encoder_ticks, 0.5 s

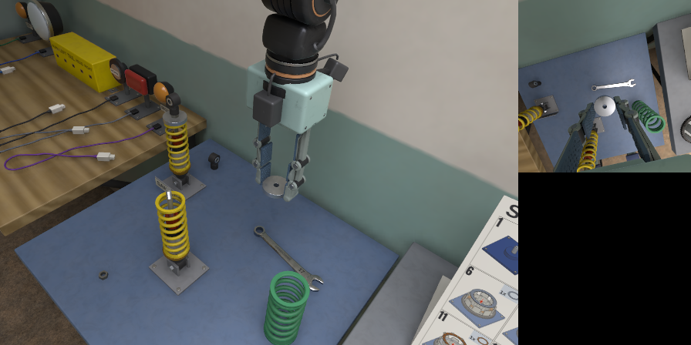R joints 18 41 8 83 -7 56 -3, 590 -129 180, 1 -1 -100, -9 -100 1, 43. Torso joints 250. Base. Camera 214 -333 569, 63 40 -66, 58 -81 6
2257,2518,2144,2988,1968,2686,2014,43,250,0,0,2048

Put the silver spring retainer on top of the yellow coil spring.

2299,2360,2240,3146,1941,2702,1845,37,250,0,0,2048
